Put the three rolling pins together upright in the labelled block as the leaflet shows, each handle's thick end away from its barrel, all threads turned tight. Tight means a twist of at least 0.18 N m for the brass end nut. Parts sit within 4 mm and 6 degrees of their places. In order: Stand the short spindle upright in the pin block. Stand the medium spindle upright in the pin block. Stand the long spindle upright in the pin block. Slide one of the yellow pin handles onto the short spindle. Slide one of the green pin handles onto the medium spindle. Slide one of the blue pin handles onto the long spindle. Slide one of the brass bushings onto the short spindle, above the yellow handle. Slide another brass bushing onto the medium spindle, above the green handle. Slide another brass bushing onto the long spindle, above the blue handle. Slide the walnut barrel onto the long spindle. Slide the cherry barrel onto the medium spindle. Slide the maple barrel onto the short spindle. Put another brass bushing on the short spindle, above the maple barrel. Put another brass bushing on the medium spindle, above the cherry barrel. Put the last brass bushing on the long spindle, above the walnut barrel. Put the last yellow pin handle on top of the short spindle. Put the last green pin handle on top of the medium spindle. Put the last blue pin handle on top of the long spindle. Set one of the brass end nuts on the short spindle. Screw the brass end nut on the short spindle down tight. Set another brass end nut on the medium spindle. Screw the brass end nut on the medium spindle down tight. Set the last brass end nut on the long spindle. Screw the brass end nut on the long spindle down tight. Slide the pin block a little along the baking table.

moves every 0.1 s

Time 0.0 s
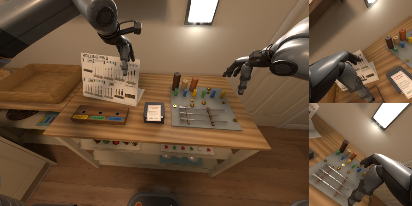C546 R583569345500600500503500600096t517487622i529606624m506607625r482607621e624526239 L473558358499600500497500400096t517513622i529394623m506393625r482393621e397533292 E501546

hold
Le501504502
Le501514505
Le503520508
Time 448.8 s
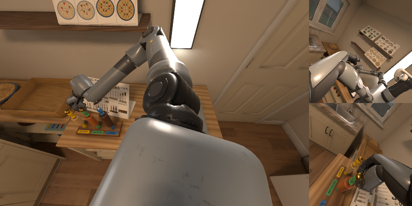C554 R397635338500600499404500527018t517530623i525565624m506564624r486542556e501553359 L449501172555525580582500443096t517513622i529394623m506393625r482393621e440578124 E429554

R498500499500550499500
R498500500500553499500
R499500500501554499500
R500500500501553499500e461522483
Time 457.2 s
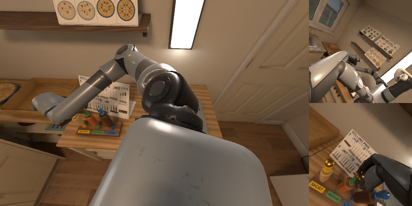C554 R396636338498600499515501599019t517528624i525564624m506563625r486542556e477565349 L449501172555525580582500443096t517513622i529394623m506393625r482393621e440579124 E429554

R500500499500553498500
R500500499500543498500i499492498
R500500499500522498500t502516495
hold
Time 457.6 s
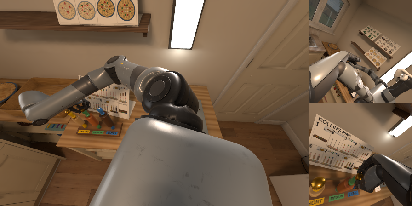C554 R397636338500600500561500579019t517528623i525564625m506563625r486542556e467571341 L449501172555525580582500443096t517513622i529394623m506393625r482393621e441579124 E429554

hold
hold
hold
Rt502517495i499491497
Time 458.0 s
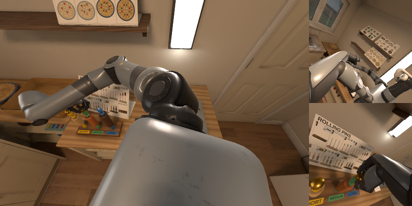C554 R396636338500600500560500580019t517528623i525564625m506563625r486542556e466571341 L449501172555525580582500443096t517513622i529394623m506393625r482393621e440579124 E429554

Rt501510498i500495499m500496499
R500500500500499500500t500501500i500499500m500499500
R501500500500498501500t500499500i500501500m500501500
R501500500500497501500t500499500i500502500m500502500
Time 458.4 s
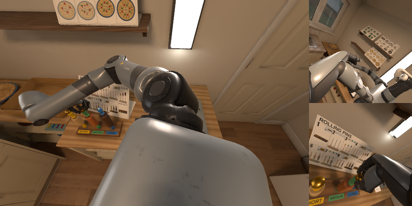C554 R397636338500600500559501581022t517526624i525565625m506564625r486542556e467571341 L449501172555525580582500443096t517513622i529394623m506393625r482393621e440579124 E429554

R500500501500497500500t500499500i500502500m500502500
R500500501500497500500t500498500i500503500m500503500
R500500500500486500500t500494500i501505500m500506500r500499503e506493507
R500500500500466500500t500495500r500499505
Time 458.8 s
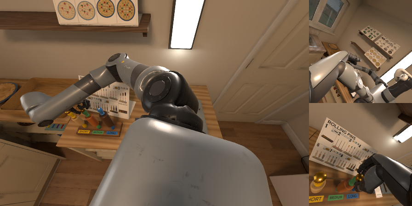C554 R396636338500600500543500590031t517523624i526570625m506569625r487542558e469569343 L449502172555524580582500443096t517513622i529394623m506393625r482393621e441579124 E429554

R501500500500451500500t500498500r500500506
R503500500500446501500r500499506e533482524
R502500500499446501500r500499505
R501500500499446501500e538478520
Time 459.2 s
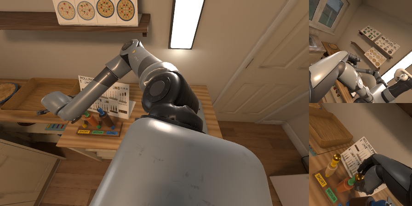C554 R396636338500600500465500594033t517522624i526571625m506571625r487541565e481562352 L449501172555525580582500443096t517513622i529394623m506393625r482393621e440579124 E429554

R500500500499446501500
R500499500499446501500r500500501
R501499500499445501500
R501500501499446501500e522479506
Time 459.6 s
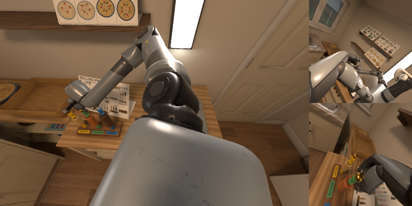C554 R397636338501600500407501538033t517522624i526571625m506571625r487541566e497553358 L449501172555525580582500443096t517513622i529394623m506393625r482393621e440579124 E429554

R500500501499452501500
R499498501499465502500e500479500 Le501500500
R499498501499475501500
R499499502500479500500
